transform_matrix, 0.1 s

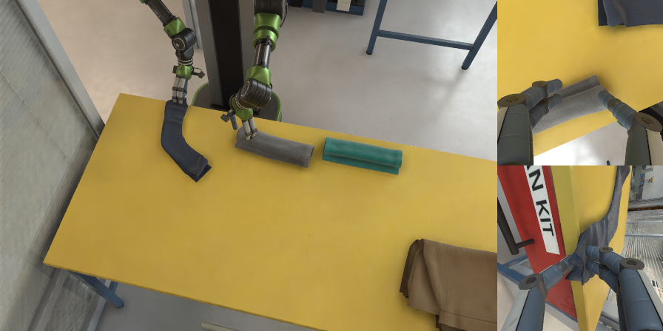R 305 -100 803, 86 0 -50, 50 0 86, 9, tips 0 -12 146, 12 15 147, -12 14 147. L 473 199 933, 21 0 -98, -60 -79 -13, 49, tips 0 33 145, 12 -33 146, -12 -33 146. Base. Camera 1317 472 2328, -45 -14 -88, -23 97 -3
right matrix: 0.004 0.502 0.865 0.305 1.000 -0.004 -0.002 -0.100 0.002 0.865 -0.502 0.803; gripper: 0.009; thumb: 0.000 -0.012 0.146; index: 0.012 0.015 0.147; middle: -0.012 0.014 0.147
left matrix: 0.769 -0.604 0.210 0.473 -0.618 -0.786 -0.002 0.199 0.166 -0.129 -0.978 0.933; gripper: 0.049; thumb: 0.000 0.033 0.145; index: 0.012 -0.033 0.146; middle: -0.012 -0.033 0.146
base: 0.000 0.000 0.000

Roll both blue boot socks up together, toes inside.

right matrix: 0.003 0.502 0.865 0.307 1.000 -0.003 -0.002 -0.100 0.001 0.865 -0.502 0.807; gripper: 0.000; thumb: 0.000 -0.007 0.146; index: 0.012 0.010 0.147; middle: -0.012 0.010 0.147
left thumb: 0.000 0.034 0.145
